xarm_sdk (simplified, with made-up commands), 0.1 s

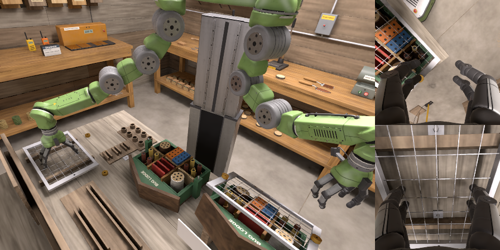R 484 -543 830, 0 0 -100, -97 25 0, 126, tips 18 -71 147, 18 71 147, -18 71 147, -18 -71 147. L 290 540 1062, 0 0 -100, -54 84 0, 70, tips 19 43 147, 18 -43 147, -18 -43 147, -18 43 147. Base. Camera 864 310 1581, -74 -36 -57, -48 87 7
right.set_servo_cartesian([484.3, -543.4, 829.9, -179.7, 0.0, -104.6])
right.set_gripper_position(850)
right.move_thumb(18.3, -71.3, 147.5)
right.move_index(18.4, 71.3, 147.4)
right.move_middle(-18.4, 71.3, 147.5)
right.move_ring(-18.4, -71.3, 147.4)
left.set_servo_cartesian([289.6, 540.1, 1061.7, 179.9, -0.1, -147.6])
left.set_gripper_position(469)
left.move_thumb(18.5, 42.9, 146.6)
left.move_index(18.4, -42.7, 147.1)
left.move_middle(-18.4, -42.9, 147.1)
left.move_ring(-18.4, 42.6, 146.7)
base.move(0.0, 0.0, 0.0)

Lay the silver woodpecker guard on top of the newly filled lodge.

right.set_servo_cartesian([484.2, -543.2, 831.9, -179.8, 0.0, -104.6])
right.set_gripper_position(753)
right.move_thumb(18.3, -37.7, 152.4)
right.move_index(18.4, 20.8, 151.1)
right.move_middle(-18.4, 20.9, 151.2)
right.move_ring(-18.4, -20.7, 151.1)
left.set_servo_cartesian([289.7, 539.9, 1061.8, 179.9, -0.1, -147.6])
left.move_thumb(18.5, 43.1, 146.6)
left.move_index(18.4, -43.0, 147.1)
left.move_middle(-18.4, -43.2, 147.1)
left.move_ring(-18.4, 43.0, 146.7)
